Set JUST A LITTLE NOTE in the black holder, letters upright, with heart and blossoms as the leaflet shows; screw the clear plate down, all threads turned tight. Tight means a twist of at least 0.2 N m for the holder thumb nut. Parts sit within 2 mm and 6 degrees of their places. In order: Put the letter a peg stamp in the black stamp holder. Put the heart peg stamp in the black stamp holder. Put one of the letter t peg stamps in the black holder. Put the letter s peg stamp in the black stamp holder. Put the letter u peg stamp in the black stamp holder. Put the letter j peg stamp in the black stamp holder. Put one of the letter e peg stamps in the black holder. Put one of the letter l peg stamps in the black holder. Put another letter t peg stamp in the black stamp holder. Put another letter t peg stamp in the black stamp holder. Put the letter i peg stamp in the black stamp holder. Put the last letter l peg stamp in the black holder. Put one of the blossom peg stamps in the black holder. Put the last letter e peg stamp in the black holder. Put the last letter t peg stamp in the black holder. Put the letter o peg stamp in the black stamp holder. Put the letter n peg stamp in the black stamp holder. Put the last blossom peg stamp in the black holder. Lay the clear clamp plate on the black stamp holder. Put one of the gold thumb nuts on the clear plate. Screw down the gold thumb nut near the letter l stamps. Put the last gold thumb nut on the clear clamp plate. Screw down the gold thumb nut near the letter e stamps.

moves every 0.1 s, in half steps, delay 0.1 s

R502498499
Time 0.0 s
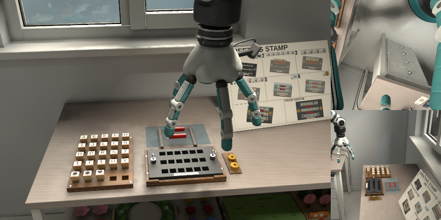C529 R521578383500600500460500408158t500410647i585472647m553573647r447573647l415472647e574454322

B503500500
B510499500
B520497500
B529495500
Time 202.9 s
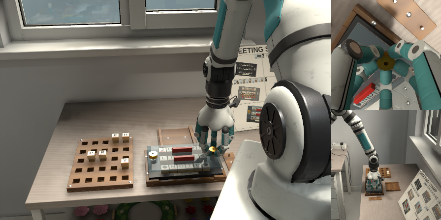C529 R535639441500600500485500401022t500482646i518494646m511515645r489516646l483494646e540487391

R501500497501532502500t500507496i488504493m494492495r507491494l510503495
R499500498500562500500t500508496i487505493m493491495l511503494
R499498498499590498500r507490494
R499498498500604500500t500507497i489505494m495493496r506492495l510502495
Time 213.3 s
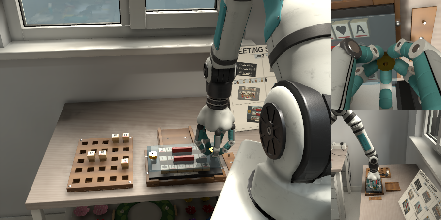C529 R535639441500600500551500414020t500482645i518493645m511514645r490514646l483495645e540488392

Rm492493495
hold
hold
R500496500500496500500t500503498i494503497m496496497r504495497l506501497
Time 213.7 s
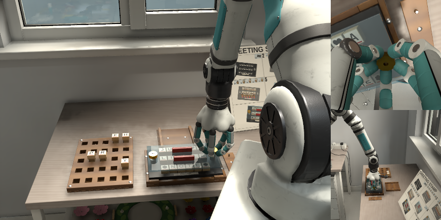C529 R534639441500600500533500406019t500482645i518493645m510514645r490514646l483495645e540488392

R500496500500490500500t500501500i499500500m500499500r501500500l501500500
R499498498500484500500t500499500i501500500m501500500r500501500l499500500
R499498498500476500500m501500500
R499498498500444500500t500499499i501500499m501500499r500501499l499500499
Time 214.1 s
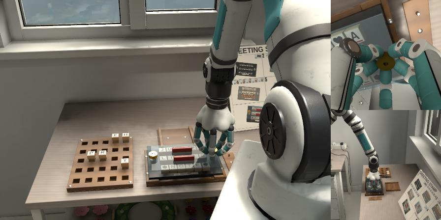C529 R534639441500600500540500408022t500481646i519493646m511515646r489515646l482494646e540488392

R501498497500412500500t500499500m501501500
R501498497501398502500t500499500i501499500r499501500l498499500
R500498500501394502500t500499500m501500499r499501500
R500498500500394500500
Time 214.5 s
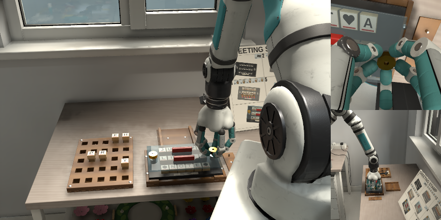C529 R534639441500600500583500444025t500479645i520493645m512517646r488516645l481494645e540488392

R501498497500396500500
R501500497500396500500
R502500499500394500500t500501500m499500500
R500498500501394502500
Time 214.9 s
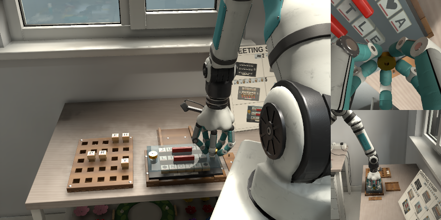C529 R534639441500600500598500520026t500478645i520492645m513517645r488517645l480493645e540488392

R499498498501396502500t500499501i501500501m501502501r499502501l499500501
R501498497500396500500
R501498497500394500500
R499498498500394500500t500499500i501500500r499501500l499500500
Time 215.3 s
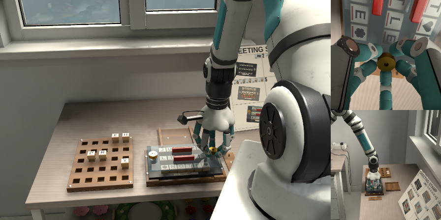C529 R534639441500600500554500584028t500478646i521492646m513518646r487518646l479493646e540488392

R500498500500394500500t500498500r499501500l499499500
R500498500500396500500i501500500m501501500l498499500
R501498497500396500500t500499501m501501501
R501498497500394500500l499500501
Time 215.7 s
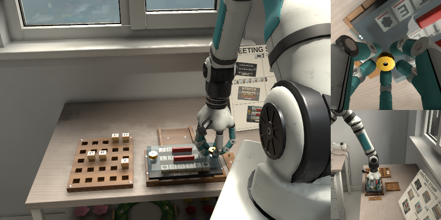C529 R534639441500600500478500597031t500476646i522492646m514519646r486519646l478493646e540488392

R499498498500394500500i501500500
R500500500500396500500
R501500497501396502500
R501498497501394502500
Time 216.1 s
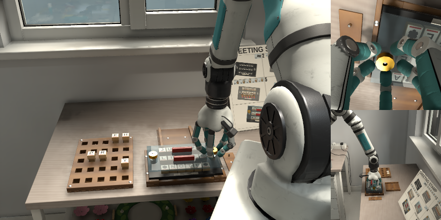C529 R534639441500600499415500552032t500476647i523492646m515520647r486519646l477493647e540488392

R501498497502394499500
R500498500502396499500
R500498500500396500500
R501498497500394500500
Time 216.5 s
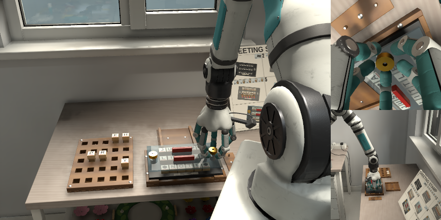C529 R534639441500600500403500476032t500476647i523492646m514520647r486519646l477493647e540488391

R501498497500394500500r500501500
R499498498500396500500
R500498500500396500500
R502498499500414500500
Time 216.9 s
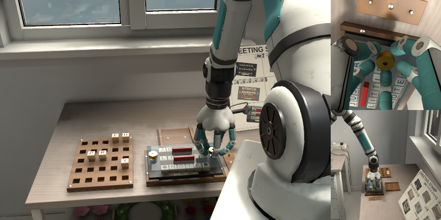C529 R534639441500600500441500419032t500476647i523492646m514520647r486520646l477493647e540488392

R501498497500456500500
hold
hold
hold
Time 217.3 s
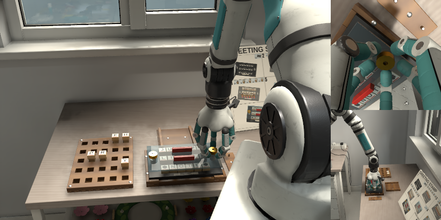C529 R534639441500600499487499401032t500476647i523492646m514520647r486520646l477493647e540488392

R500500500501504502500t500504500i498501500m498497500r501498500l504501500
R500500500501510502500t500506500i496502500m497496500r502496500l505502500
R500498500500516500500m497496500l506502500
R501498497500524500500t500501499i496502500r503496500
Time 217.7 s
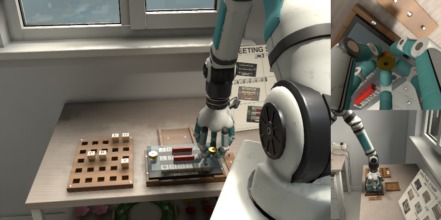C529 R534639441499600500483500401028t500479647i522493646m513518647r487519646l479493647e540488392

R501498497500556500500t500503498i497501499m498497498r502498499l504501498
R501498497500588500500t500507496i494502496m495493495r504495496l507502495
R499498498499602498500t500509496i490504494m493490494r506491494l512503493
R499498498499604498500t500509496i489505494m492491494r506491494l512502493
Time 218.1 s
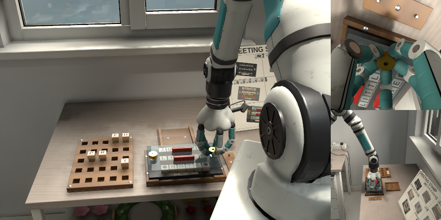C529 R534639441499600500445499416021t500481646i519493646m511515646r489516646l483495646e540488392

R499498498500604500500
R499496498500606500500i490505494r505492495
R499496498500606500500
R499498498500606500500
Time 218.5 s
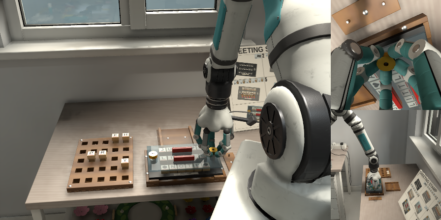C529 R534640441500600499402500480020t500482646i518493646m511514646r490515645l483496646e540488392

R499496498500606500500
R499496498500604500500
R499498498500604500500
R499496498500606500500
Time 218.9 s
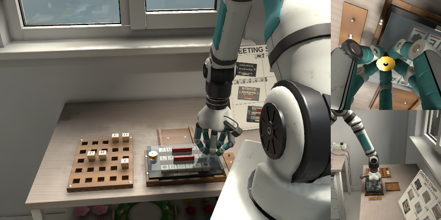C529 R534640441500600499412500548020t500482646i518494645m510514646r489514645l483495646e540488392

R499496498500606500500i491506494l512501493
R499498498500606500500
R499496498500604500500
R499496498500604500500
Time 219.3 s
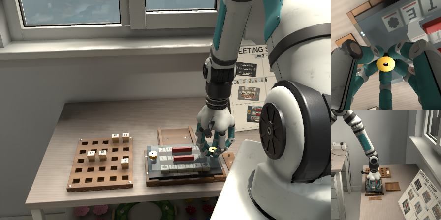C529 R534640441500600499482500598020t500482646i518494645m510514646r489514645l483495645e540488392

R499498498500606500500
R499496498502606499500
R499496498502604499500
R499498498500604500500i491504495m494490494l512500494
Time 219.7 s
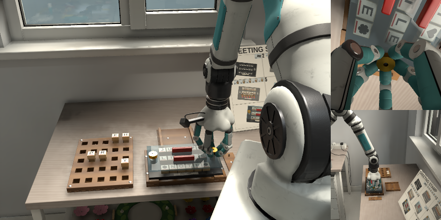C529 R534640441500600499549500587020t500482646i518495645m510515646r489515645l483495645e540488392

R499496498500606500500
R499496498500606500500
R499498498500606500500
R499498498500606500500
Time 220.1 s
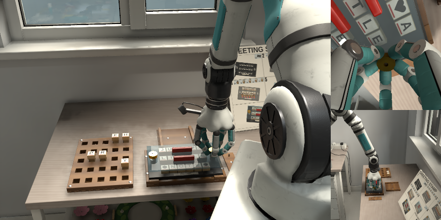C529 R534640441500600500599500516020t500482646i518494645m510515646r489515645l483495645e540488392

R499496498500604500500
R499496498500604500500
R499498498502606499500
R499498498502606499500
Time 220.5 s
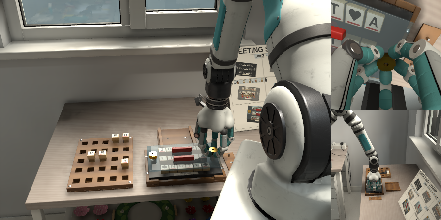C529 R534640441500600499581500441020t500482646i518494645m510515646r489515645l483495645e540488392

R499496498500584500500
R499496498500544500500
hold
hold
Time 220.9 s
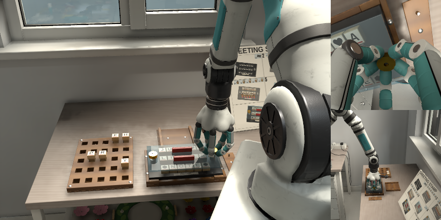C529 R534640441500600500535500406020t500482646i518494645m511514646r489515645l483495645e540488392

R499498498500494500500t500507497i492504496m495492495r505494496l509500496
R499498498500490500500t500503499i497501499m498497499r502498499l504500499
R501496497500484500500t500499500i501500500m501500500r500501500l499500500
R501498497500474500500
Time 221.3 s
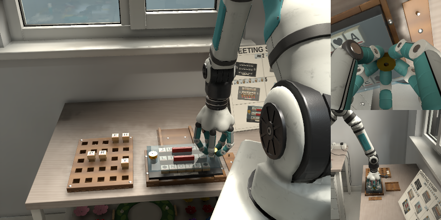C529 R534640441500600500537500407021t500482646i518494646m511515646r489515645l483495646e540488392

R499498498500444500500t500499499m501500499r500500499l499500499
R499498498500412500500i501500500m501501500r500501500
R501498497500398500500t500498500i502499500m502502500r498502500l498499500
R502498499500396500500t500497500i503499500l497499500
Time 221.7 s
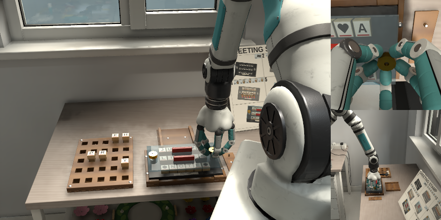C529 R534640441500600500571500430024t500480646i520494646m512517646r488516645l482495645e540488392

R500498500500394500500t500498500m501501499r499501500l498499500
R499498498500394500500t500498500m501501500l498499500
R501500497500396500500i501499501r500501501l498499501
R502500499498396501500t500498501m501501501r499502501l498499501
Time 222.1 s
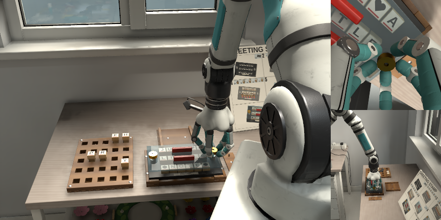C529 R534640441500600500600500502029t500478646i522493646m513518646r487518645l479494645e539488392

R502498499498394501500
R499498498501394502500
R499498498501396502500m500501500
R501498497500396500500
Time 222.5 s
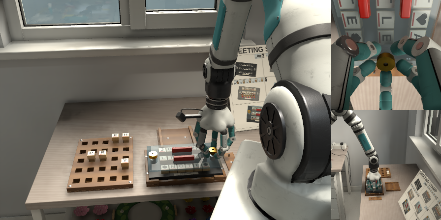C529 R534640441500600500575500566032t500476647i523492647m514519647r486519646l478493646e540488392

R502498499500394500500
R499498498500394500500
R499498498500396500500
R501500497500396500500
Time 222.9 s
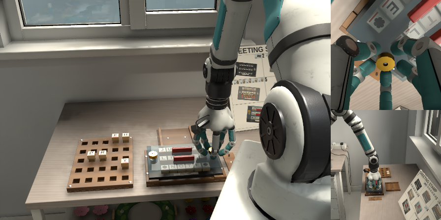C529 R534640441500600500506500600032t500476647i523492647m514520646r486519646l478493646e540488392

R502498499500394500500
R500498500500394500500
R499498498501396502500
R501500497501396502500
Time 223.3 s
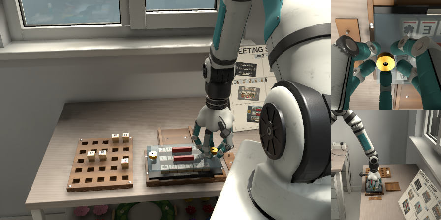C529 R534639441500600499426500567032t500476647i523492647m514520646r486519646l478493646e540488392

R502498499502394499500
R500498500502394499500
R499498498500396500500
R501498497500396500500
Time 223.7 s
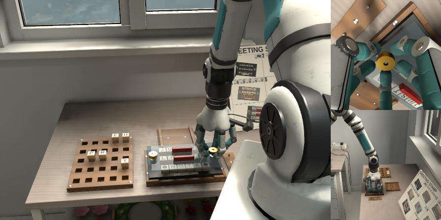C529 R534640441500600500400500494032t500476647i523492647m514520646r486519646l478493646e540488392

R501498497500394500500
R501498497500394500500
R499500498500396500500
R500500500500396500500
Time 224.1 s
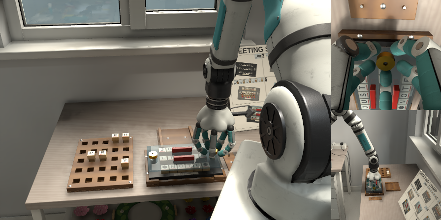C529 R534639441500600500427500432032t500476647i523492647m514520646r486519646l478493646e540488392

R500498500500414500500
R501498497501456502500
hold
hold
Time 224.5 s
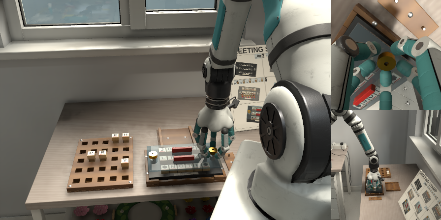C529 R534640441500600499486499401032t500476647i523492647m514520646r486519646l478493646e540488392

hold
R500498500500504500500t500504500i497501500m499498500r502498500l502501500
R500498500500510500500t500506500i495502500m497496500r503497500l504501500
R499498498500516500500r503496500
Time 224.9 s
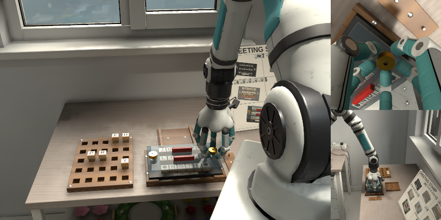C529 R534639441499600500486500401031t500477647i523492647m514519646r486519646l478493646e540488392

R501498497500524500500i496501500m497496500r502496500l504501500
R501498497500556500500t500503498i496501498m498497498r502497498l503501498
R501500497500588500500t500507496i492503495m496494496r504494496l507502496
R499500498499602498500i492505495m495494495r504494495l507502496
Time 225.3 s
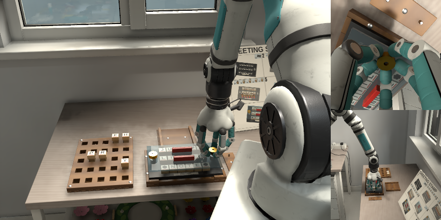C529 R534639441499600500470499405023t500481647i519493647m511516647r489516647l482494646e540488392

R499498498499606498500t500507496i491505494m494493495r505493495l508502495
R499498498500606500500t500508496i490506494m494492495r506492495l510502495
R499496498500606500500
R499496498500606500500r506492495
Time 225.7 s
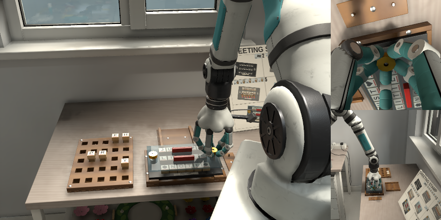C529 R534640441500600500408500461020t500482646i517493646m511515645r489515645l483495645e540488392

R499496498500606500500
R499496498500606500500
R499496498500606500500
R499496498500604500500
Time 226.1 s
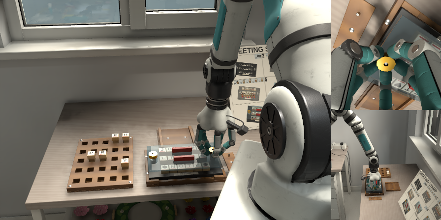C529 R534640441500600500408500539020t500482646i517493646m511514645r489515645l483495645e540488392

R499498498500604500500
R499498498500606500500t500508496i490507494m494492495
R499496498500606500500
R499496498500606500500
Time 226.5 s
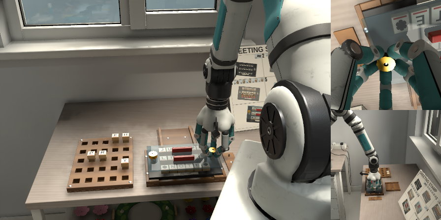C529 R535640441500600500463500593020t500482646i517493646m511515645r489515645l483495645e540488392

R499498498500606500500
R499498498502606499500
R499496498502606499500
R499498498500606500500
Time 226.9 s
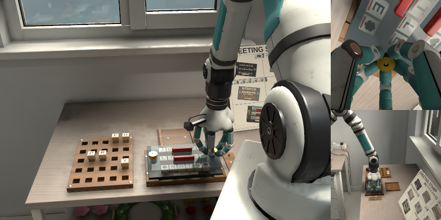C529 R534640441500600499532501595020t500483646i517494645m510515645r489515645l483495645e540488392

R500498500500606500500
R500498500500606500500
R499498498500606500500
R499498498502606499500
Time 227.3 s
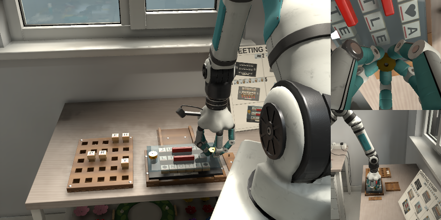C529 R534640441500600499594500534020t500483646i517494645m510515645r489515645l483495645e540488392

R499498498502604499500
R501498497500604500500
R501498497500606500500i490507494m493491494r507492495l509500496
R501498497500606500500
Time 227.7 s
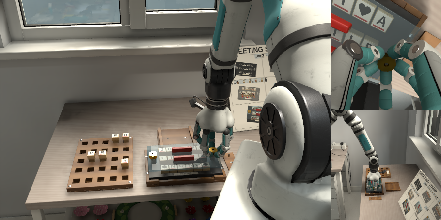C529 R534640441500600500590500457020t500483646i517494645m511515646r489515645l483495645e540488392

R499498498500606500500
R499498498500586500500
R499498498500544500500
hold
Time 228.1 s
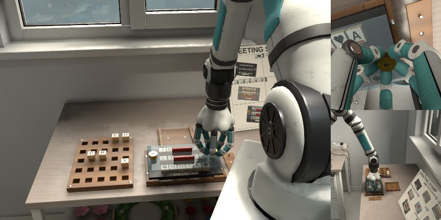C529 R534640441500600500538500407020t500483645i517494646m511515646r489515645l483495645e540488392

hold
hold
R499498498500496500500t500505498i493506496m495493496r506493496l507500497
R499498498500490500500t500502499i497502499m498498499r502498499l502500499
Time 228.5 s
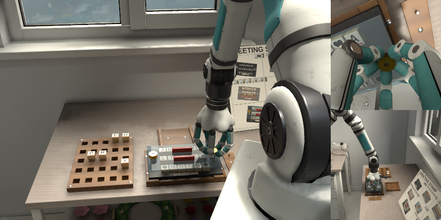C529 R534640441500600500533500405020t500483646i517494646m511515646r489515645l483495645e540488392

R499498498500484500500t500499500i500499500m501500500r500501500l499500500
R501498497500474500500i501499500m501500500
R501498497500444500500t500499500m501500500r500501500
R499498498500412500500i501500500m501501500l499500500
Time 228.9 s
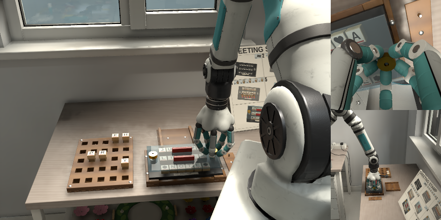C529 R534640441500600500544500410023t500481646i519494646m511517646r488516646l482494645e540488392

R499498498500398500500t500498500i503499500m502502500r499502500l497499500
R501500497500396500500t500498499m502502499
R502500499500394500500r499501499
R500498500501394502500t500498500m501500500r499500500
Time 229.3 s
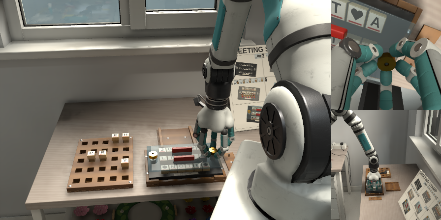C529 R534640441500600500592500461027t500480646i521493646m513518646r487518646l480494645e540488392

R499498498501396502500
R501498497500396500500t500498501m500500501r499501501
R501498497500394500500l499499501
R500498500500394500500i501500500
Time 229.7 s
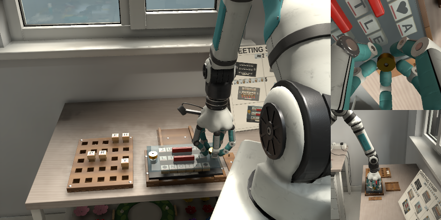C529 R534640441500600500596500529029t500478646i522493646m514519646r487518646l479493645e540488392

R500500500500396500500
R499500498500396500500
R501500497500394500500
R501500497500394500500m501501500
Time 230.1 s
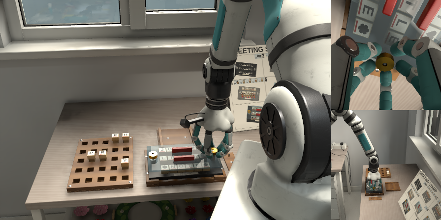C529 R534640441500600500537500593030t500477646i522493646m513519646r486519646l478492646e540488392

R499500498500396500500t500499500
R499500498500396500500m502501500
R498498501501394502500r506501499
R496498502501394502500r510503499
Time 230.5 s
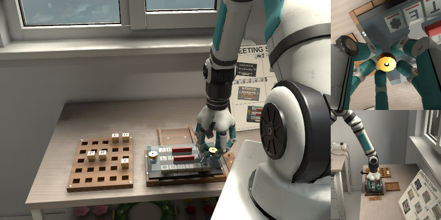C529 R535640441500600500460500592034t500477646i523493646m513520646r477515647l478492646e540488392

R494498501500394500500m501500501r514506500
R493498499500392500500r512507500
R499500498500394500500m499500500r503503500l499500500
R502500499501394502500r499501500
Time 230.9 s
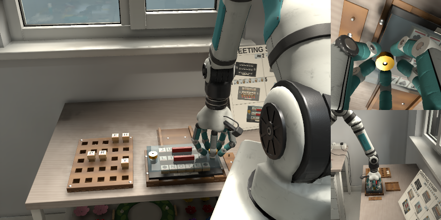C529 R534640441500600499406500535031t500476646i523493646m515520646r487519646l478492646e539488392

R502500499501394502500
R501500497502394499500
R501498497502394499500l499501500
R499498498500396500500
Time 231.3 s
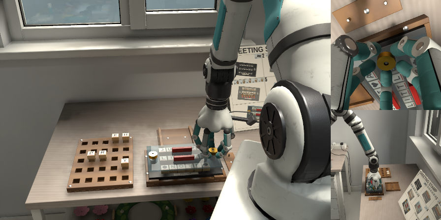C529 R534640441500600500410500457031t500476646i523493646m513520646r487519646l478492646e540488392

R500500500500396500500
R501500497500394500500
R501498497500414500500i500500501r499500501
R501498497500458500500l500499501
